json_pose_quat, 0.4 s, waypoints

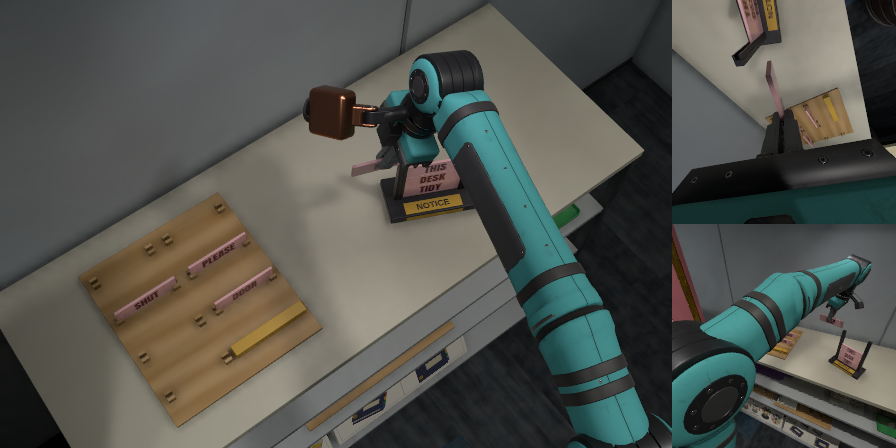R 718 -240 1073, 24 18 -95, -87 48 -13, 4. Camera 281 356 2244, 31 -35 -89, -72 -70 2
{"arm": {"position": [0.718, -0.240, 1.073], "rotation": [0.153, -0.509, 0.847, 0.015], "gripper": 0.004}}

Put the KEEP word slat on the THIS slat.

{"arm": {"position": [0.707, -0.371, 1.060], "rotation": [0.135, -0.466, 0.872, 0.073], "gripper": 0.000}}
